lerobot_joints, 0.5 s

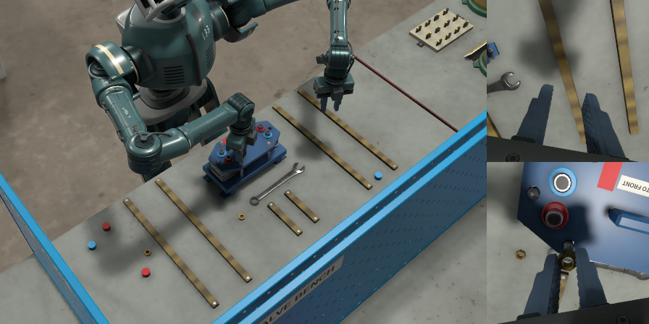R joints 94 18 -97 111 -89 83 -115, 360 -9 976, 1 0 -100, -46 89 0, 17. L joints 117 65 -121 113 98 -80 -164, 408 311 1000, -1 -1 -100, 48 88 -1, 31. Torso joints 427. Base. Camera 1197 -698 2364, -47 39 -80, 64 77 0
{"right_j1.pos": 93.8, "right_j2.pos": 18.2, "right_j3.pos": -97.1, "right_j4.pos": 110.7, "right_j5.pos": -89.0, "right_j6.pos": 83.3, "right_j7.pos": -115.1, "right_grip.pos": 15, "left_j1.pos": 116.9, "left_j2.pos": 65.4, "left_j3.pos": -121.4, "left_j4.pos": 113.3, "left_j5.pos": 98.0, "left_j6.pos": -79.8, "left_j7.pos": -164.5, "left_grip.pos": 28, "t1.pos": 427.2, "forward.pos": 0.0, "left.pos": 0.0, "turn_left.pos": 0.0}

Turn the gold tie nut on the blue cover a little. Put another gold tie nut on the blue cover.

{"right_j1.pos": 93.1, "right_j2.pos": 18.2, "right_j3.pos": -97.8, "right_j4.pos": 110.6, "right_j5.pos": -89.8, "right_j6.pos": 82.4, "right_j7.pos": -161.8, "right_grip.pos": 0, "left_j1.pos": 112.2, "left_j2.pos": 65.8, "left_j3.pos": -122.6, "left_j4.pos": 105.4, "left_j5.pos": 95.5, "left_j6.pos": -76.1, "left_j7.pos": -147.2, "left_grip.pos": 28, "t1.pos": 427.5, "forward.pos": 0.0, "left.pos": 0.0, "turn_left.pos": 0.0}
